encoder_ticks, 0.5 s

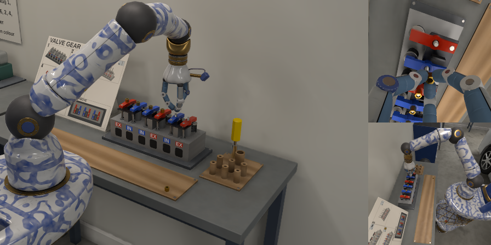R joints 47 46 58 87 -40 70 -150, 563 -94 168, 0 0 -100, -98 22 0, 7, tips 0 -11 146, 11 6 146, -9 6 146. Torso joints 553. Base. Camera -567 -798 737, 78 46 -43, 52 -85 4
2582,2574,2706,3038,1588,2842,340,7,0,-11,146,11,6,146,-9,6,146,553,0,0,2048

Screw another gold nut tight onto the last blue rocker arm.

2572,2585,2705,3034,1574,2838,315,0,0,-1,141,-1,-1,138,4,-2,138,553,0,0,2048
